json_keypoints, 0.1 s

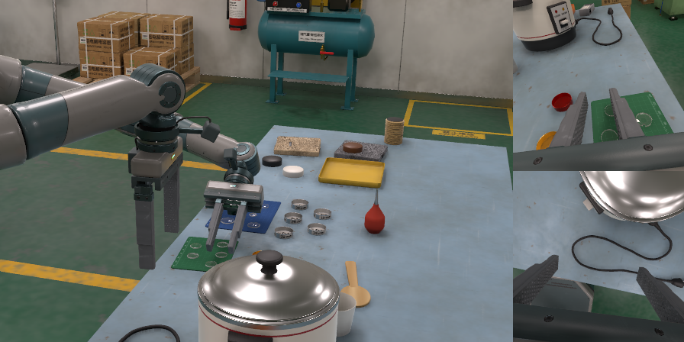R 684 -233 216, 0 0 -100, 0 -100 0, 128. L 709 116 47, -2 -90 -44, -100 2 0, 36. Camera 1023 -1312 757, -16 93 -35, 98 17 2
{"right": {"points": [683.9, -233.2, 335.6, 683.6, -159.3, 215.5, 683.7, -307.3, 215.6]}, "left": {"points": [711.7, 223.4, 100.2, 681.0, 116.4, 47.1, 737.4, 115.1, 47.1]}}

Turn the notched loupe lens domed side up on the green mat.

{"right": {"points": [683.8, -233.3, 335.4, 683.6, -159.4, 215.4, 683.6, -307.4, 215.5]}, "left": {"points": [683.1, 251.4, 87.9, 630.5, 151.1, 39.1, 685.5, 138.3, 38.8]}}
